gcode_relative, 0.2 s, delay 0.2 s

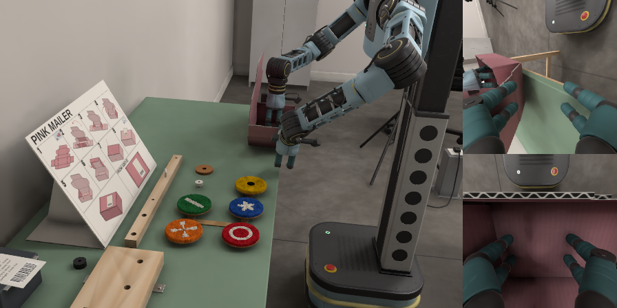R 404 15 777, 1 0 -100, 1 100 1, 78, tips 18 -47 131, 19 47 131, -19 47 131, -19 -47 131. L 358 290 809, 10 -71 -69, 2 70 -71, 66, tips 19 41 126, 19 -41 126, -19 -42 126, -19 41 126. Base. Camera 357 1616 1432, 11 -89 -44, -99 -14 3

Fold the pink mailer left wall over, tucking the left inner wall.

T1 G91 G1 X0.0 Y0.0 Z0.0 A0.0 B0.0 C0.0 S77.0
T2 G91 G1 X3.2 Y-31.8 Z20.1 A-4.1 B-0.2 C0.6 S65.9
